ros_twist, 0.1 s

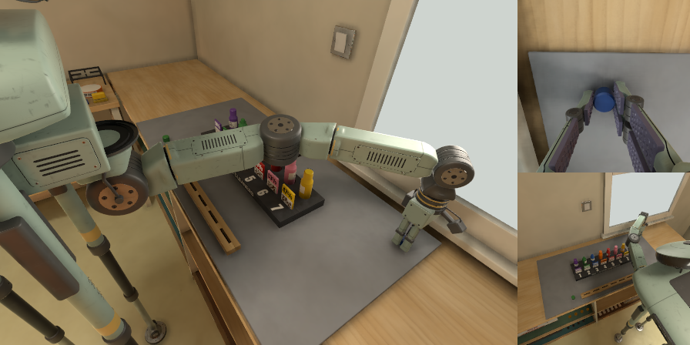R 815 -362 31, 0 0 -100, -100 0 0, 26. Base. Camera 244 -501 606, 43 64 -64, 84 -54 2

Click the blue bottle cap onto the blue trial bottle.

twist: {linear: {x: 0.000, y: 0.000, z: 0.000}, angular: {x: 0.00, y: 0.00, z: 0.00}}
gripper: {position: 0.018}
cmd_vel: {linear: {x: 0.000, y: 0.000}, angular: {z: 0.00}}
